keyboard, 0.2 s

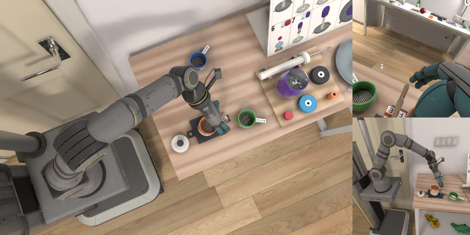R 145 900 153, 43 90 13, 31 -1 -95, 75, tips 13 -5 104, 18 83 105, 3 83 105. Base. Camera 1819, 0 99 16, 100 0 0

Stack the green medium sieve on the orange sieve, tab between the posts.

> d36 r8 w1 i1 e4 l2
